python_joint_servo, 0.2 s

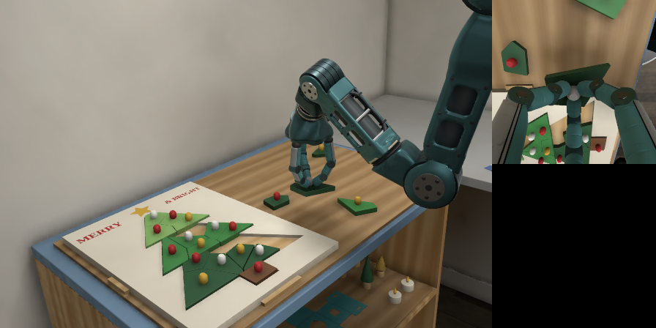R joints -22 5 131 -30 -104 -148, 397 70 113, 1 -1 -100, -90 44 -1, 10, tips 0 -14 152, 11 7 152, -11 7 151. Torso joints 682. Base. Camera -279 785 566, 72 -58 -39, -64 -76 -6
arm.servo_j([-0.390, 0.088, 2.284, -0.531, -1.820, -2.577])
arm.gripper.move(0.010)
arm.move_thumb(0.000, -0.014, 0.152)
arm.move_index(0.011, 0.007, 0.152)
arm.move_middle(-0.011, 0.007, 0.151)
torso.move(0.682)
base.move(0.000, 0.000, 0.000)

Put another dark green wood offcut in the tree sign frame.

arm.servo_j([-0.568, 0.093, 2.238, -0.486, -1.769, -2.587])
arm.gripper.move(0.000)
arm.move_thumb(0.000, -0.003, 0.146)
arm.move_index(-0.003, -0.002, 0.143)
arm.move_middle(0.003, -0.001, 0.143)
